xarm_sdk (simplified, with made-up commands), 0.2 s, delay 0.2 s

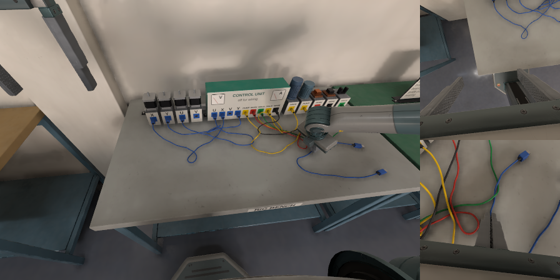R 527 -514 18, 17 -47 -86, -93 -36 0, 2. L 455 256 423, 0 0 -100, 0 -100 0, 128. Base. Camera 132 -10 595, 65 -8 -75, -12 -99 0
right.set_servo_cartesian([526.6, -513.6, 17.5, 179.7, -30.2, -69.1])
right.set_gripper_position(15)
left.set_servo_cartesian([455.3, 255.9, 423.0, 179.9, 0.1, 0.0])
left.set_gripper_position(850)
base.move(0.0, 0.0, 0.0)

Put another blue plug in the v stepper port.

right.set_servo_cartesian([506.5, -495.9, 49.0, 179.8, -21.7, -62.9])
right.set_gripper_position(0)
left.set_servo_cartesian([455.2, 255.7, 423.0, 179.9, 0.1, 0.0])
